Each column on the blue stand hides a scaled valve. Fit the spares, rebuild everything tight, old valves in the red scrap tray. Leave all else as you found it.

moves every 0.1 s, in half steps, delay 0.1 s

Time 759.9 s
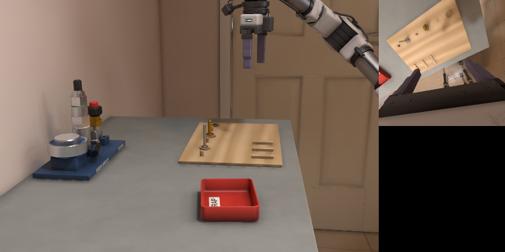C515 R541539548500600500542500591110e610522587

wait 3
Re501496503
hold
R500502500e503490508
Re503490508
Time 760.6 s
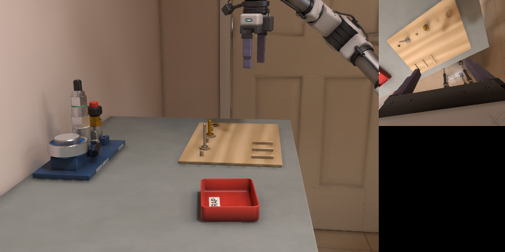C515 R541539548500600500542500591110e611522587

Re504486511
Re502488510
Re504484511
Re503484512
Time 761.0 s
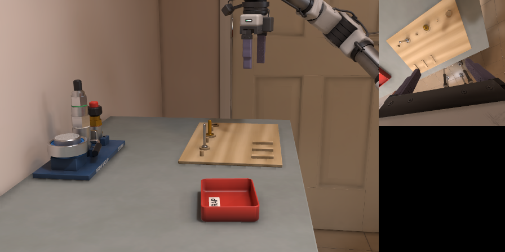C515 R541539548500600500542500591110e611519589

Re503482512
Re503480512
Re505478513
Re504478515
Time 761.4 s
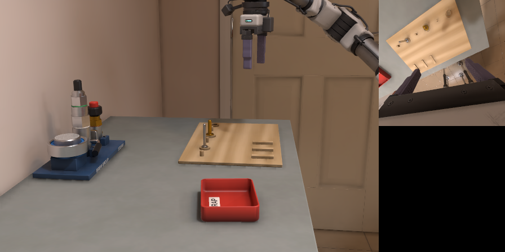C515 R541539548501600500542500591110e612516591

Re502476514
R499502502e502476514
Re505474513
Re503476512
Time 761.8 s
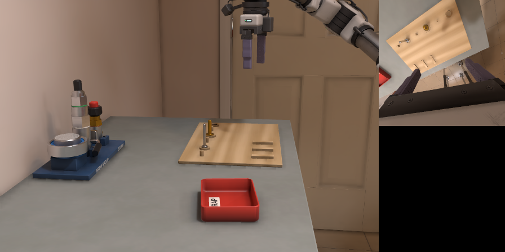C515 R541539548500600500542500591110e612511594

Re503476512
Re501476512
Re501476512
Re501476512
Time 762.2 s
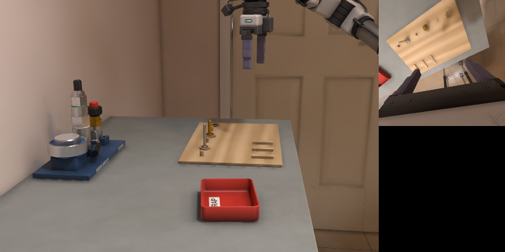C515 R541539548500600500542500591110e613506596

Re501474512
Re501474512
Re502472510
Re502474510
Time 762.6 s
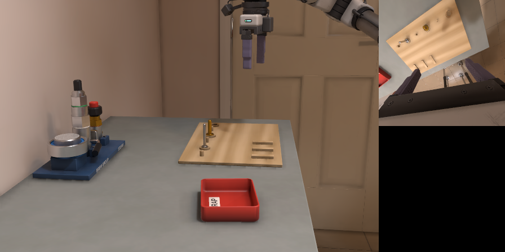C515 R541539548500600500542500591110e613501599

Re500474509
R500498500e500474509
Re500474509
Re500474509
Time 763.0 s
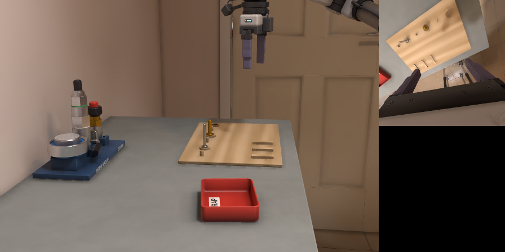C515 R541539548501600500542500591110e613496600

Re500474509
Re501474507
Re499476506
R499498502e499476506
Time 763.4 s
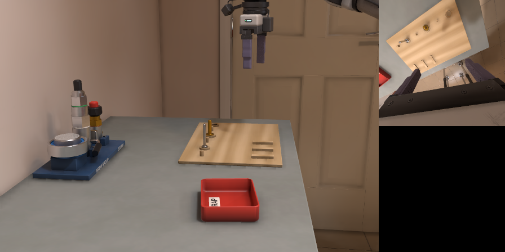C515 R541539548500600500542500591110e613490602

Re499478506
Re500482504
Re501486503
Re499488502
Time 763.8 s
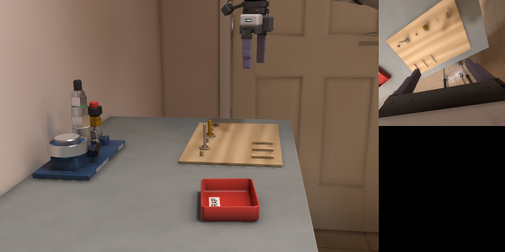C515 R541539548501600500542500591110e612486603

Re499488502
Re499488502
Re499492502
R500498500
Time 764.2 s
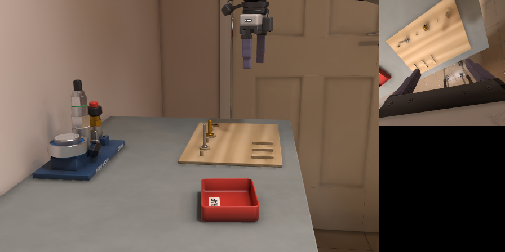C515 R541539548501600500542500591110e612484603

Re499496502
hold
hold
hold
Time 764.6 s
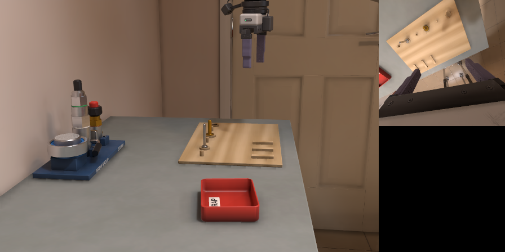C515 R541539548500600500542500591110e612483604

hold
hold
B504503505
B514509515
B528518529
